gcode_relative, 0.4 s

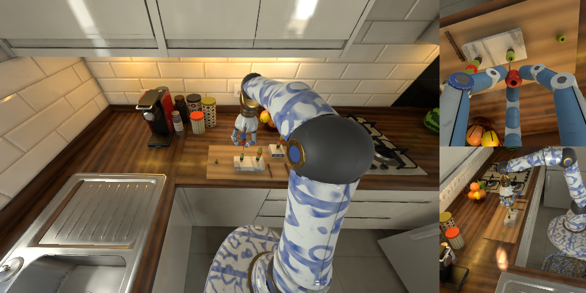R 487 144 1095, 0 1 -100, 59 81 0, 18, tips 0 -17 147, 15 9 146, -15 9 147. Base. Camera 19 165 1547, 68 12 -72, 18 -98 0

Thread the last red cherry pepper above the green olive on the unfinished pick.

G91 G1 X3.8 Y-5.5 Z0.9 A-0.2 B0.0 C0.1 S3.2
